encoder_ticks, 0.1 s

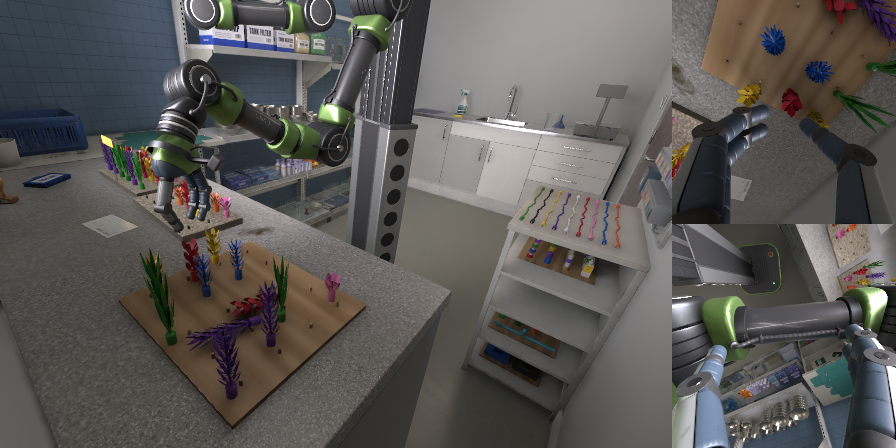R joints 0 79 129 0 111 0, 258 -221 1550, 0 0 -100, 100 0 0, 126, tips 0 -75 146, 12 74 147, -12 74 147. L joints 18 19 100 -21 -85 -151, 578 427 1054, -1 0 -100, 62 78 -1, 33, tips 0 26 146, 12 -24 147, -12 -25 147. Torso joints 745. Base. Camera 558 1020 1324, -40 -80 -45, -91 41 6
2053,2952,3520,2051,3314,2046,126,0,-75,146,12,74,147,-12,74,147,2258,2266,3187,1813,1083,326,33,0,26,146,12,-24,147,-12,-25,147,745,0,0,2048

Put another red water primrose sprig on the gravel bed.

2053,2952,3521,2052,3313,2046,126,0,-75,146,12,74,147,-12,74,147,2272,2271,3155,1818,1117,324,34,0,26,146,12,-25,147,-12,-25,147,745,0,0,2048
